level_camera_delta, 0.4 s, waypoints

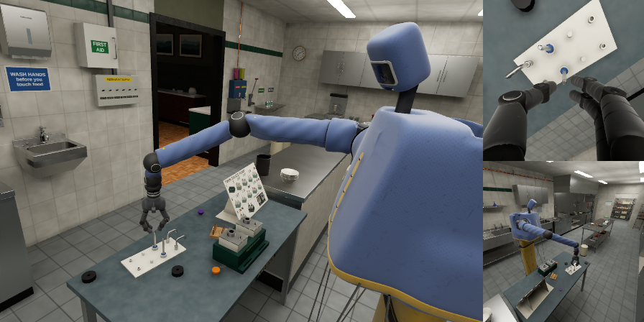R -369 789 1127, 0 100 0, -98 0 -22, 22, tips 0 -23 176, 15 21 178, -15 21 178. Base. Camera 921, 3 34 94, 100 -8 0

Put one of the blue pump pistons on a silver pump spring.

R498541500500500501501t500500500i500501500m500500500 B500500500
